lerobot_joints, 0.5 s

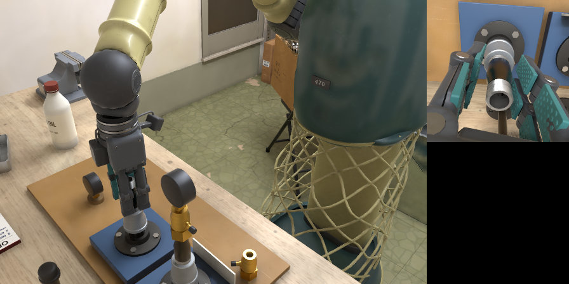R joints 131 -1 30 78 -26 -60 47, 842 37 148, -1 -1 -100, 21 98 -1, 39. Torso joints 623. Base. Camera 1080 528 620, -55 -62 -56, -74 67 0
{"j1.pos": 131.3, "j2.pos": -0.7, "j3.pos": 30.4, "j4.pos": 78.0, "j5.pos": -25.7, "j6.pos": -60.5, "j7.pos": 47.3, "grip.pos": 35, "t1.pos": 623.4, "forward.pos": 0.0, "left.pos": 0.0, "turn_left.pos": 0.0}

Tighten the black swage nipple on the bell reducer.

{"j1.pos": 125.8, "j2.pos": 6.8, "j3.pos": 43.3, "j4.pos": 78.3, "j5.pos": -42.0, "j6.pos": -65.9, "j7.pos": -9.4, "grip.pos": 35, "t1.pos": 622.7, "forward.pos": 0.0, "left.pos": 0.0, "turn_left.pos": 0.0}
